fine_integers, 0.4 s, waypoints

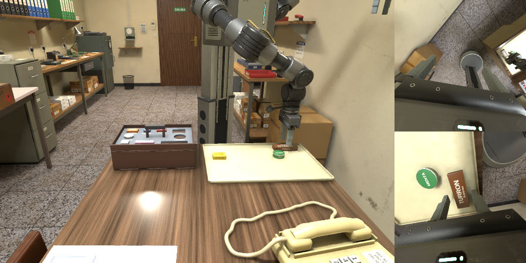R 481 -123 50, 0 0 -100, -83 56 0, 52. L 538 377 567, 0 0 -100, 0 -100 0, 110. Base. Camera 1045 -1031 489, -74 56 -37, 60 80 0
48057,-12315,4953,14720,-27728,8,5198,53830,37674,56680,-31415,-5,5,11000,0,0,0

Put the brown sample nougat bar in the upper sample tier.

48080,-12367,2509,14737,-27727,9,5198,53851,37700,56661,-31414,-12,8,11000,4,-9,5
